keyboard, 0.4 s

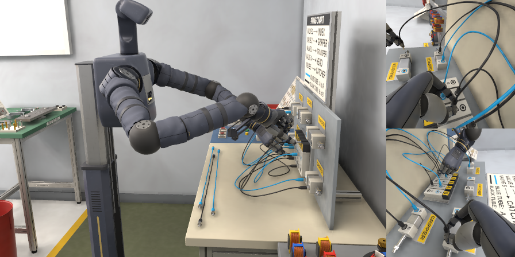R 307 362 1175, 75 65 -14, 19 -1 98, 0, tips 13 37 125, 17 58 127, 7 45 63, -11 43 56, -22 42 51. L 343 495 1445, 76 65 -2, 3 0 100, 0, tips 12 -36 124, 17 -57 126, 7 -45 63, -10 -43 56, -22 -42 51. Base. Camera 604, -1 26 97, 100 3 0

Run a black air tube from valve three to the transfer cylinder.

R> d21 f2 s4 q3 thumb 1 -7 3 index -2 7 3 middle 0 -1 2 ring 0 -1 1 little 0 -1 1 L> d17 f29 s2 e4 x1 thumb 1 1 0
